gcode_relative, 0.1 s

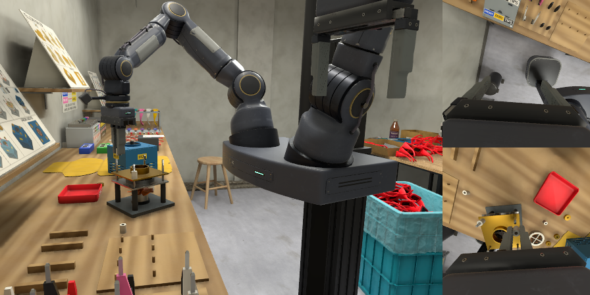R 477 -206 165, 0 0 -100, 31 -95 0, 14. L 299 439 343, 0 0 -100, 0 -100 0, 110. Base. Camera 654 744 337, -46 -87 -17, -88 47 2

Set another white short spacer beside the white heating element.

T1 G91 G1 X-16.6 Y-11.4 Z0.7 A0.0 B0.0 C0.0 S0.0
